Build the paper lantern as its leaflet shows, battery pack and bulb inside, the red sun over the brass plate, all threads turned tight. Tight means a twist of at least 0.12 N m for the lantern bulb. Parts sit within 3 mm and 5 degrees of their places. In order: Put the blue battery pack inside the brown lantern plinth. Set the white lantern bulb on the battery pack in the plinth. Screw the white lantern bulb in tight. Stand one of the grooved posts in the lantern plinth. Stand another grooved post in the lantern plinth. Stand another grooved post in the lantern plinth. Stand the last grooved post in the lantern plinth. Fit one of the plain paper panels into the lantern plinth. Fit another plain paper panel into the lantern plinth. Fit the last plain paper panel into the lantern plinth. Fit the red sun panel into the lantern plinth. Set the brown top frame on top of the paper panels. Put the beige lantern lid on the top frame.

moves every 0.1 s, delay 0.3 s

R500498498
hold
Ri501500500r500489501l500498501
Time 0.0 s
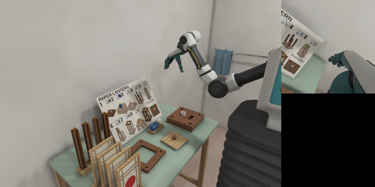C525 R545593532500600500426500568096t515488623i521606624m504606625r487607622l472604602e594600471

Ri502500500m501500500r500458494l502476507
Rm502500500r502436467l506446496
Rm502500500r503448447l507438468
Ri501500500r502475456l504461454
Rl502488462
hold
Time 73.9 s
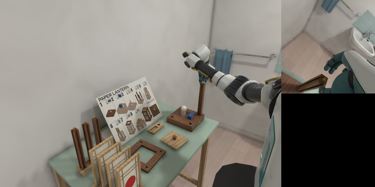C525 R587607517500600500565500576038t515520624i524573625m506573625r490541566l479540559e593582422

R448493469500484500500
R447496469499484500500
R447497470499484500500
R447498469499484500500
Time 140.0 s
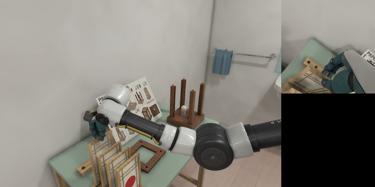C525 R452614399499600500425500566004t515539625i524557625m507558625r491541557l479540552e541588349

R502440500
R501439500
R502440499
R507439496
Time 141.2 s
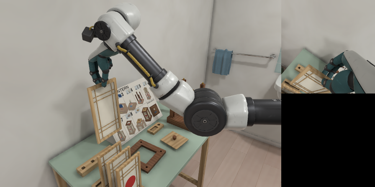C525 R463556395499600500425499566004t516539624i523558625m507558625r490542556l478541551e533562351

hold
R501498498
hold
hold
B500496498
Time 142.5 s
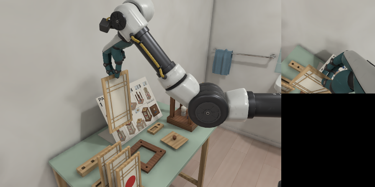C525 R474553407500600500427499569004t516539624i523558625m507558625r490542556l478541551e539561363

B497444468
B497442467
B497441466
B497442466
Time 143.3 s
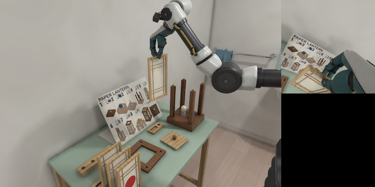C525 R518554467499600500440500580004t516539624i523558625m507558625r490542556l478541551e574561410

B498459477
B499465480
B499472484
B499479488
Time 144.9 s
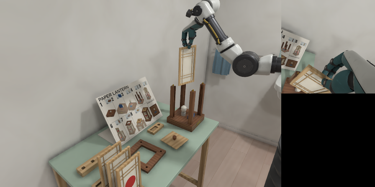C525 R559553508499600500452500588004t516539624i523558625m507558625r490542556l478541551e607561444

R507495501505496503500
R509494503507494505500t501508497i499495498r500501499l500501500
R511493505508492508500
R512495507510490510500
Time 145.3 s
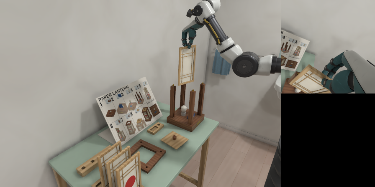C525 R559553508498600502451498587004t516539624i523558625m507558625r490542556l478541551e607562444

R512498509511489511500
R511502509511488511500
R509507509510489511500
R506511509509490511500
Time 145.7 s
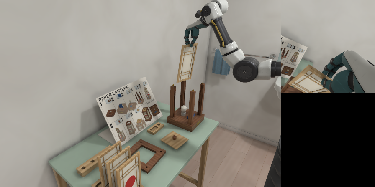C525 R563551510488599511444484581004t516538624i523557625m507557625r490543556l478542551e610570446

R504515507507491509500
R502515504505493507500
R501513501
R500510499501499502500
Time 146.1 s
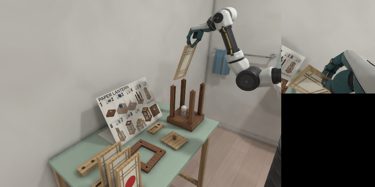C525 R566554515472593522436465568004t516538624i523557625m507557625r490543556l478542551e618582450

R500505498
hold
hold
hold
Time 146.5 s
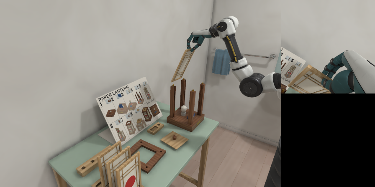C525 R566560517465590524435458563004t516538624i523557625m507557625r490543556l478542551e624590451

R501499497
R502500496501500500500
R504501495
R504502494502501500500
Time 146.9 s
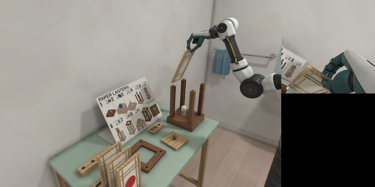C525 R566561517464590524435457563004t516538624i523557625m507557625r490543556l478542551e624591451

R505502494
R504502494
R504501495
R504502495
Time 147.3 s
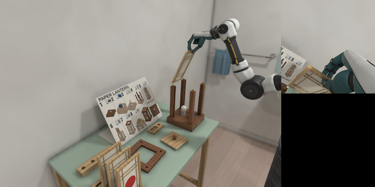C525 R567562516464590525435457562004t516538624i523557625m507557625r490543556l478542551e625592450

R505501496
R503500498500500499500
R500498501499500498500
R497498502499499497500
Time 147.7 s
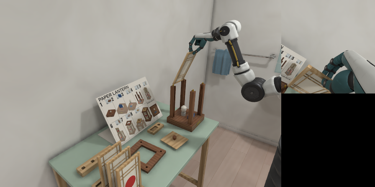C525 R569563514465590526435456562004t516538624i523557625m507557625r490543556l478542551e626595449

R497498501500498497500
R498499499501497497500
R499499498501496497500
R498498498501496498500
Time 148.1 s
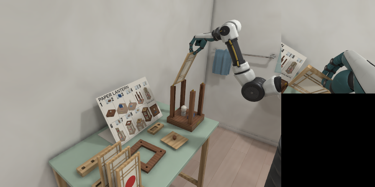C525 R569563515466591525434458563004t516538624i523557625m507557625r490543556l478542551e626594449

R496497498500498498500
R494497499500500497500
R494497498
hold
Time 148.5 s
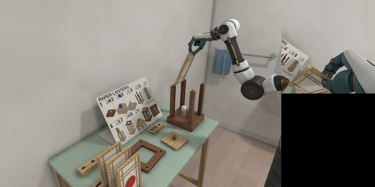C525 R568564515469592524430460559004t516538624i523557625m507557625r490543556l478542551e626592450

R499498498
hold
hold
R496497501498501498500
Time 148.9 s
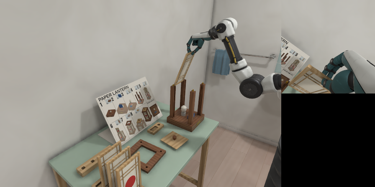C525 R566563515471593524429463559004t516538624i523557625m507557625r490543556l478542551e623590450

R491496504497501495500
R485495508494501493500
R481496512493501491500
R479496515491501490500
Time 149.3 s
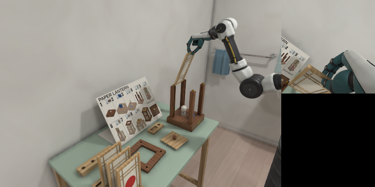C525 R566564516472593524429463560004t516538624i523557625m507557625r490543556l478542551e623590450

R480498515492500491500t501507498m499495498
R483504513493500492500
R485511511494500493500
R488521508496500494500
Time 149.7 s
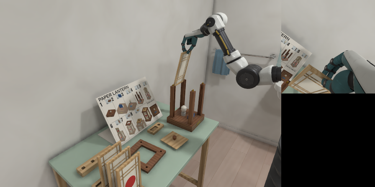C525 R560563520483597514426478563004t516538624i523557625m507557625r490543556l478542551e617576452

R492530505497500496500
R496541502
R499547500
R500552498
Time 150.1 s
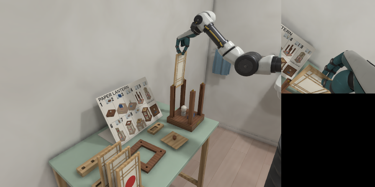C525 R554567525493600505424491565004t515538624i523557625m506557625r490543556l478542551e615564454

R500553498
R500553498
R500552498
R501546498
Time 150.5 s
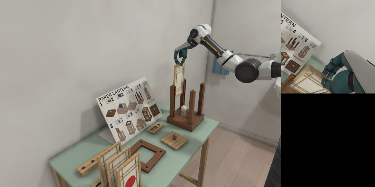C525 R553585526495600504424494565004t515538624i523557625m506557625r490543556l478542551e617574452

R501539498
R500528498
R500518498
R500507498
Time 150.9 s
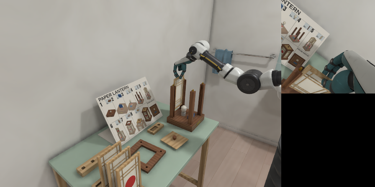C525 R553606526495600504424494565004t515538624i523557625m506557625r490543556l478542551e620585449

hold
hold
Rt500506498i500497499m500497498
Rt500502500i500499500m500499500
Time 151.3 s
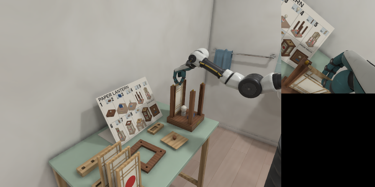C525 R553615526495600504424493565004t515538624i523557625m506557625r490543556l478542551e621589448

Rt500499500i500501500m500501500
Rt500497500i500503500m500503500
Rt500495500i500505500m500505500
Rt500490499i500508500m500508500r500499504l501498502
Rt500493500i500505500m500505500l500499503
Rr500498507l501498506
Rr500499504l500499504
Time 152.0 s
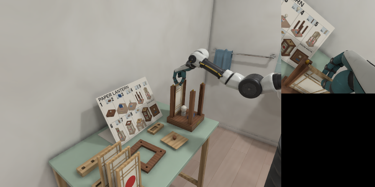C525 R553615526495600504424493565010t515535625i524560625m506560625r490543556l478542551e621589448

hold
Rr500500502l500500502
Rr500499503
Rr500500502
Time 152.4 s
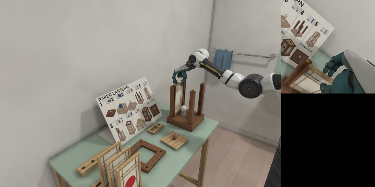C525 R553615526495600504424493565022t515528624i524565625m506565625r490541562l478540556e621589448

R500495498r500500502l501500501
R500492498l501500501
R500487499
R500482499
R500475499
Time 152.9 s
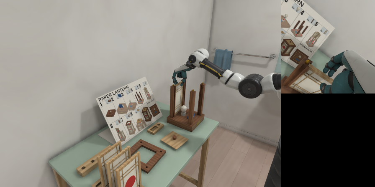C525 R553615526495600504424493565022t515528625i524565625m506565625r490540565l478540558e621589448

R500470498
R501471498
R500474498
R500481498
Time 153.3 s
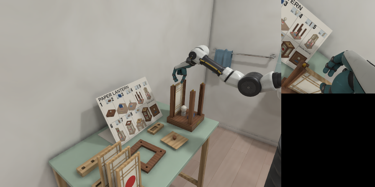C525 R553609526495600504424493565022t515528625i524565625m506565625r490540566l479539559e620587449

R500486498
hold
hold
hold
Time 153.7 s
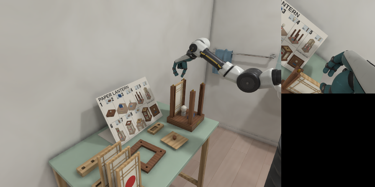C525 R553599526495600504424493565022t515528625i524565625m506565625r490540566l479539559e619583450

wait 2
B500503503
B500511513
B500524528
R497497495500500499500 B500538544
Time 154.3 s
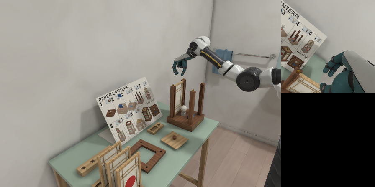C525 R553598526495600504424493565022t515528625i524565625m506565625r490540566l479539559e619582450

B500549556
B499557566
B498562572
B498566577
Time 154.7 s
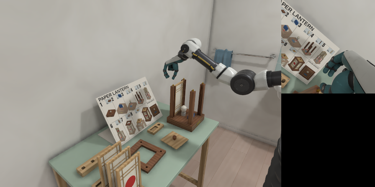C525 R532598509494600503419494558022t515528625i524565625m506565625r490540566l479539559e606582441

B498566577
B498564574
B498558567
B498549558
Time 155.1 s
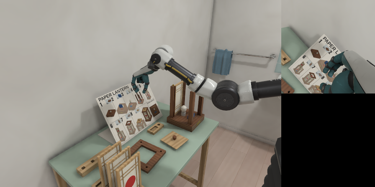C525 R488598461494600502408494540022t515528625i524565625m506565625r490540566l479539559e576582413

B499539546
B500526530
B500512514
hold
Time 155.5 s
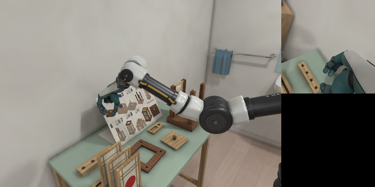C525 R458598412494600501403494523022t515528625i524565625m506565625r490540566l479539559e553582380

hold
hold
hold
hold
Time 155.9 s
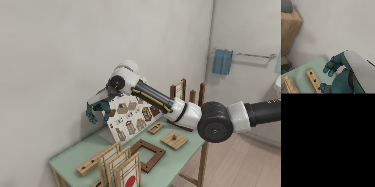C525 R454598402494600501402494519022t515528625i524565625m506565625r490540566l479539559e548582369

hold
hold
hold
R502500499500501500500
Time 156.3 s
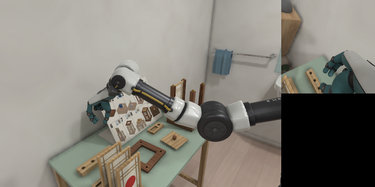C525 R454598402494600501402494519022t515528625i524565625m506565625r490540566l479539559e548581369

R503502496500503500500
R504506492500506499500
R506509490500510499500
R507512489500513499500
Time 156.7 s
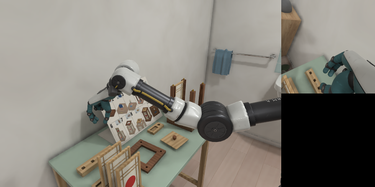C525 R454598402494600501402494520022t515528625i524565625m506565625r490540566l479539559e548582369

R509516487500516498500
R510517487499518498500
R510517485499518498500
R509514486499517498500
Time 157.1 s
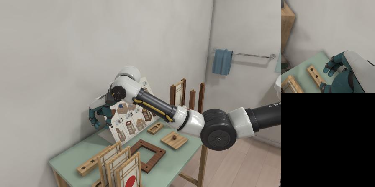C525 R456603399495600501406495533022t515528625i524565625m506565625r490540566l479539559e549586365

R509512487500516498500
R508512489500514498500
R507512491500511499500
R504511494499507499500
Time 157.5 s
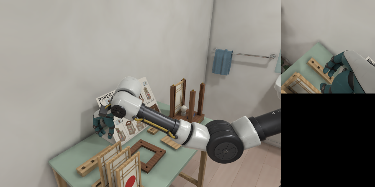C525 R459609394498600500416498554022t515528625i524565625m506565625r490540566l479539559e551591358

R503509496
R501504499500501500500
hold
hold
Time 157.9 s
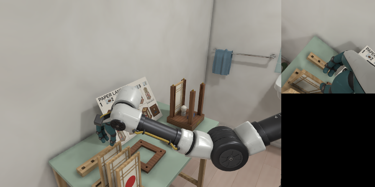C525 R462615391500600500424500565022t515528625i524565625m506565625r490540566l479539559e552594354

hold
R501500498
R501502497
R501506497
R500509498
R500512498
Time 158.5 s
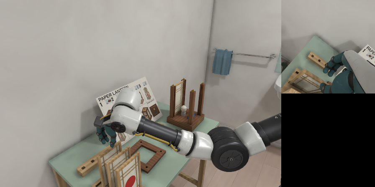C525 R462616391500600500424500565022t515528625i524565625m506565625r490540566l479539559e552595354

R501512499t500506500i500496501m500496501
R501510499
R501506499i500495500m500496500
Rt500505500i500493500m500494500
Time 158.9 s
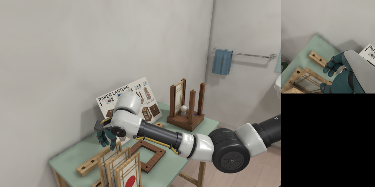C525 R461620391500600500424500565022t515528625i524565625m506565625r490540566l479539559e553596353

Rt500505500i500493500m500494500
Rt500505500i500493500
Rt500501499i500494499m500494499
Rt500504499i499496499m500498499
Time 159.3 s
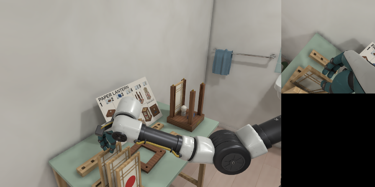C525 R461623391500600500424500565011t515534625i524560626m506560625r490540566l479539559e554597353

Rt501509497i499495498m500497498r500500498l500500499
Rt501515495i499495497m500497497r500500497l500500497
Ri499494497
Rm500495498r500500497
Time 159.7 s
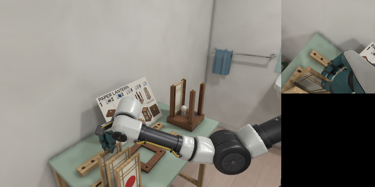C525 R461623391500600500424500565005t515534625i524554626m506555626r490540566l479539559e554597353

Ri498492498r500500497l501501498
Rt501512496l501501498
R501496499t501511497r500500497l501501498
R501493499i498493497l500500498
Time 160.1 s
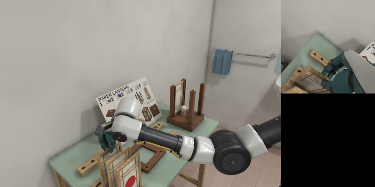C525 R461623391500600500424500565004t515537624i525555626m506556625r490540562l479540556e554597353

R501488499t501511497r500501497l500500498
R501483499m500496499l500500498
R502477500500501500500i499494498r500501498l500501498
R504471502501502500500t501511497m499496498r500501498
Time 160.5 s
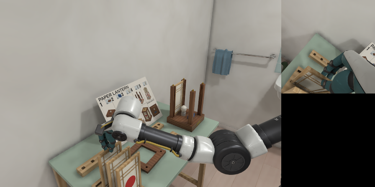C525 R461622391500600500424500565004t515536625i524555626m506555625r490540559l479541553e554597353

R512467509501506501500
R523466519502510502500t501510497r499501499
R533467529502515503500r499502499
R538470535503518503500
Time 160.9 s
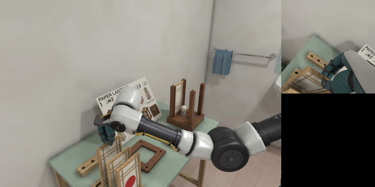C525 R462613392500600500426499567004t515537625i525555626m506556626r490541556l478541551e552594354

R539471536504519503500
R539472537504519502500
R537471537504519502500
R537470538504520502500
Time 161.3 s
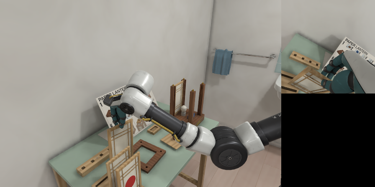C525 R474602404496600504441494580004t515537625i525555626m506556626r490543556l478542551e554597357

R535468538505520502500
R533466538505520502500
R531464538505519502500
R530464538505519501500
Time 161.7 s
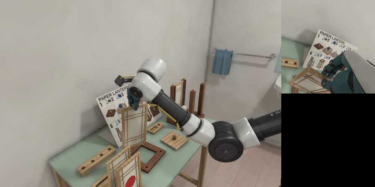C525 R488591419494599510464488592004t515537625i525555626m506556626r490543556l478542551e556598365

R529463538505519501500
R528464538505519501500
R529464540505520501500
R530466541506520500500
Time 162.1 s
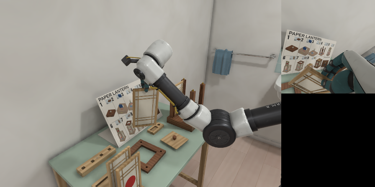C525 R500578434495598518489481598004t515537625i525555626m506556626r490543556l478542551e555593375

R531469541506520499500
R532473541506520499500
R534476542506520499500
R535481542506520499500
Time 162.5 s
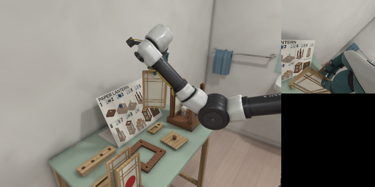C525 R511565451500597525515475596004t515537625i525555626m506556626r490543556l478542551e555583386

R536484542505520499500
R538488543505520499500
R539491542505519498500
R538495541505519497500
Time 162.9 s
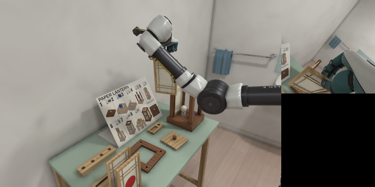C525 R525557468509595531539468586004t515537625i525555626m506556626r490543556l478542551e557575396

R533501535505516498500
R526507526504512499500t502510497i498494498m500496498
R517512515503508499500
R508511506501504499500
